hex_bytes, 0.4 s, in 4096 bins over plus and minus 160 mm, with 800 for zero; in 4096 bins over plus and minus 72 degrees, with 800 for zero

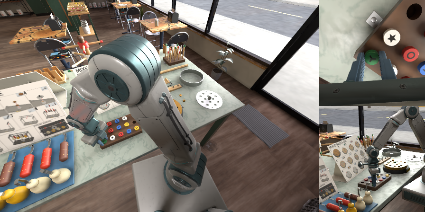R -297 585 242, 0 100 -1, 32 0 95, 24. Camera 627, 0 77 64, 100 0 0

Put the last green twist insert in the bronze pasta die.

77587F5B4800800800E9A
